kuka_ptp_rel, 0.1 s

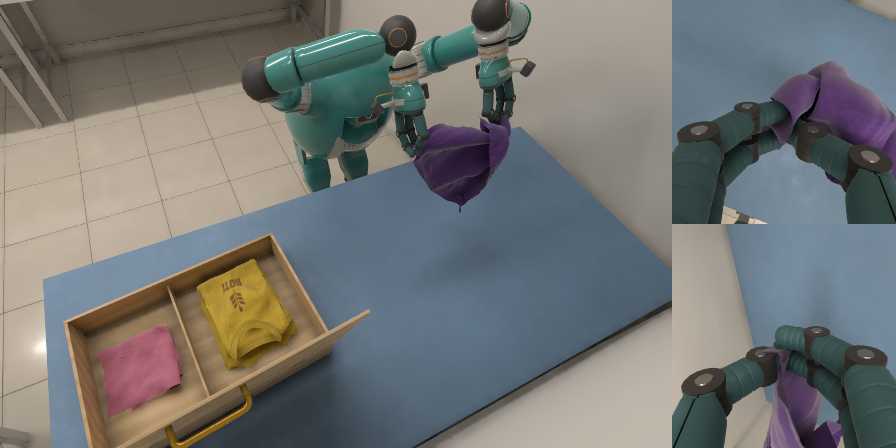R joints 158 65 -86 89 -75 91 62, 542 -122 437, 52 8 -85, -85 7 -52, 0, tips 0 -1 142, 12 2 143, -12 6 146. L joints 155 51 -79 75 -83 109 -16, 545 102 448, 46 15 -87, 32 -95 1, 0, tips 0 5 143, 12 -5 145, -12 -7 145. Torso joints 385. Base. Camera 1003 -588 1030, -49 30 -82, 45 89 5

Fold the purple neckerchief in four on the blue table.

R: PTP_REL {A1 -0.16, A2 -0.32, A3 0.53, A4 -0.49, A5 -0.27, A6 0.79, A7 -0.04}
L: PTP_REL {A1 0.01, A2 -0.14, A3 -0.02, A4 -0.24, A5 0.11, A6 0.15, A7 0.11}
